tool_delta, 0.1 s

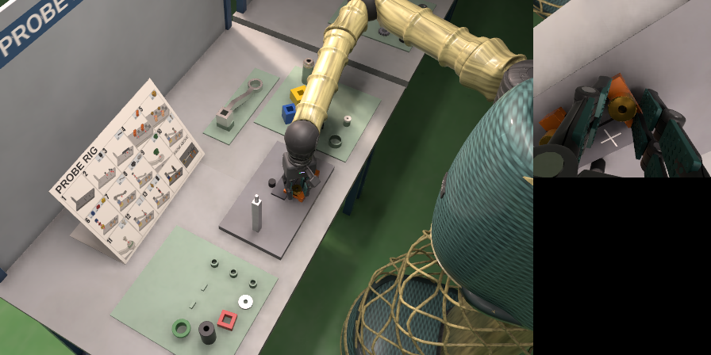R 98 1224 787, 0 100 0, -97 0 -24, 35. Base. Camera 1281, 1 83 56, 100 -1 0

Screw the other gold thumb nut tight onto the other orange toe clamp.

R500500499500500448500 B500500500
